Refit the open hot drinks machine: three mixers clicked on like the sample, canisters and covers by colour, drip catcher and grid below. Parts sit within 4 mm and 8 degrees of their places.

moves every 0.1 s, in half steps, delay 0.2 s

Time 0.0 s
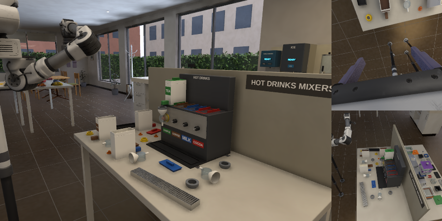C512 R360509582499600501563501422110e411479514

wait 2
R494502501500502504500
R486504502502504508500
R476506505502506514500e503504496
R466508507501510521500e502504495
R456508510502514528500e505510496
R447504510502516532500e507516497
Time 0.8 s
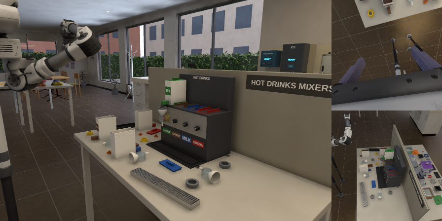C512 R355510583489599502559508419110e412480514

R439500511500520538500e508516494
R431494513499524545500e507516492
R425484515495528551500e509520491
R424474518492532557500e509522491
R424462523487538561500e511526490
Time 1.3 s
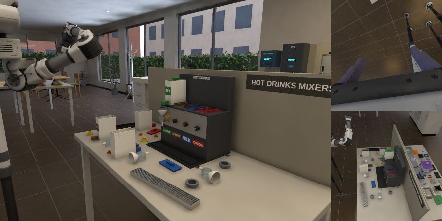C512 R340509586459591506538523411110e413483513

R427450528482542566500e511528490
R436436533478544570500e512530488
R450426539472546575500e511530486
R465418548465548581500e511532486
R484412556460550583500e510534489
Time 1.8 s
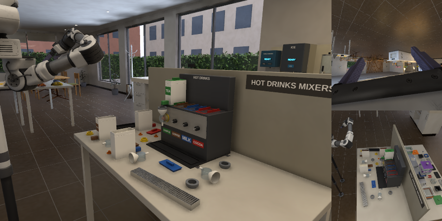C512 R321496593418555518489516402110e416489511

R508414565453550584500e509534487
R534422572448550587500e509538487
R557434579445548590500e509538487
R579452582443548591500e507538488
R597478583439546591500
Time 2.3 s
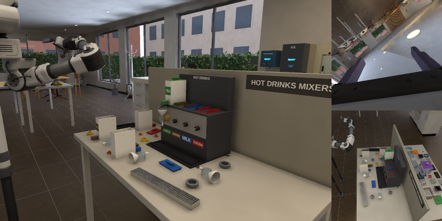C512 R323474610412500548458452423110e418497507

R610502578439546591500
R617530573438546589500
R618558562437544587500
R616582549438542585500
R608604533439544582500
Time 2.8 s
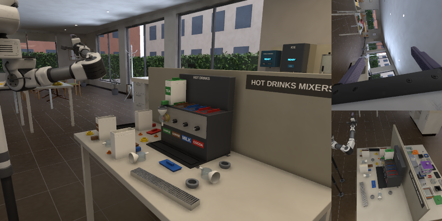C512 R350474630453480586502402479110e420506504

R599624517438544580500
R590644499435544582500
R579660480433544583500
R564662463435544582500e498510477
R550648452440542575500e496494473
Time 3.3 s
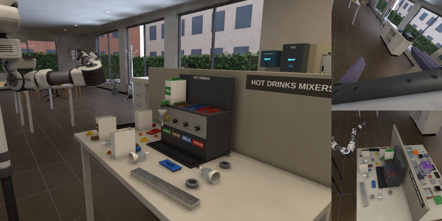C512 R379511634497523597578439517110e420515499

R539630446448540567500e494484474
R529610444454538562500e493480477
R522592443459536555500e493482477
R514578445464532546500e494484478
R509564449470530539500e494484483
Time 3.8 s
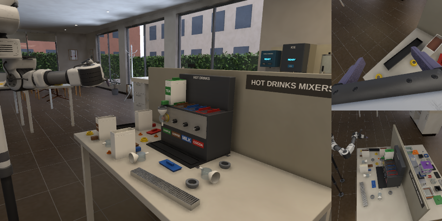C512 R388544620501565576600502497110e418513492

R506550457475526532500e495484485
R505540464479522525500e496488491
R502528472484516518500e497492493
R500518482490510511500
R500508491
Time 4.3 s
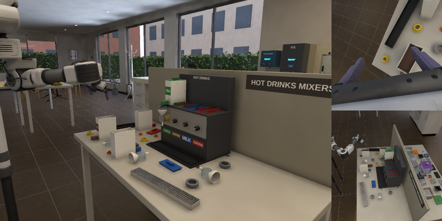C512 R390558609496580560592526472110e417510488

R501502497498500501500
hold
R501500502500500500500
hold
B500501498
B500503494
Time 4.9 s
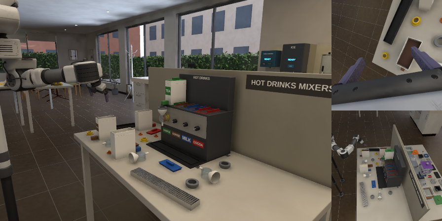C512 R390559608495581558591528470110e417510488

B500504491
B500503493
hold
hold
hold
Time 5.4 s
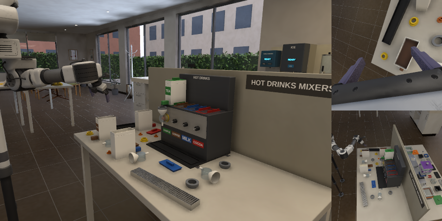C512 R392559607496581558591527468110e416510486

R486520509498500501460
R474542519492502502460
R456568529481506502460
R446588536469510504500e521496623
R439598540464514504500e512494647
R437600539461514503500
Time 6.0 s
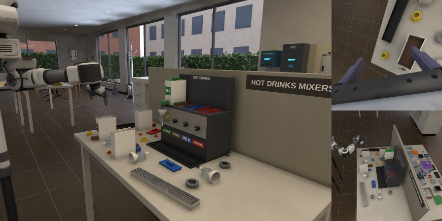C512 R387567610496585553590526464110e419511495

R438600536461514501460
R442602532461514501468e475532649
R451606528461514501500e468538633
R461602521464514499500
R475584512475508499500
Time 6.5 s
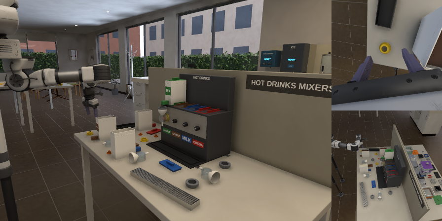C512 R369597621499599516583510445060e416517542

R489560505488504499500
R498530501
hold
hold
hold
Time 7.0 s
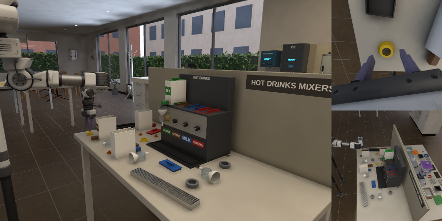C512 R365613623500600500579500439060e412526552

hold
R496530497e496512506
R493558494498500501460e494524510
R494554496498498501460e492528511
R499532498500498500460
R499514498
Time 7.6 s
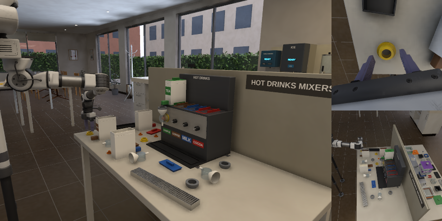C512 R364619623500600500579500439060e411528553

hold
hold
hold
R500500500500500500460
R500500500500500500462
